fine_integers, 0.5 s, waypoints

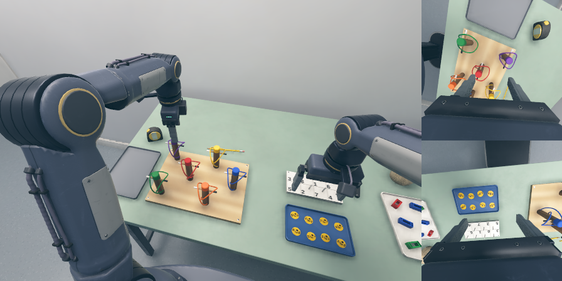R 399 -198 1009, 0 0 -100, 0 100 0, 110. L 505 256 1039, 1 0 -100, 96 27 1, 73. Base. Head 14 46. Camera 51 19 1506, 67 17 -72, 24 -97 0
39894,-19750,100916,2,-31385,-5,11000,50488,25603,103878,18917,25006,56,7339,0,0,0,2449,8018

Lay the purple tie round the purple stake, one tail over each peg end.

39899,-19751,100925,1,-31410,-3,11000,45052,23022,107574,18954,25055,-58,11000,10,2,0,2445,8012
